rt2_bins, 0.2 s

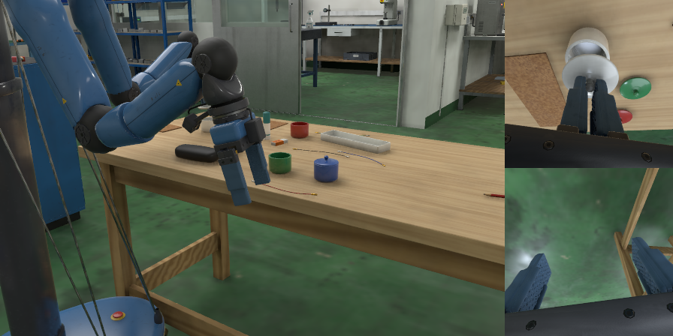R 525 -486 151, 24 -10 -97, 37 93 0, 94. L 395 538 119, 22 14 -97, -53 85 0, 10. Base. Camera 500 -1290 451, 3 95 -31, 100 -4 -3

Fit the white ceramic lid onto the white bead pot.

0 128 128 128 128 128 128 0 130 128 125 128 128 128 255 128 128 128
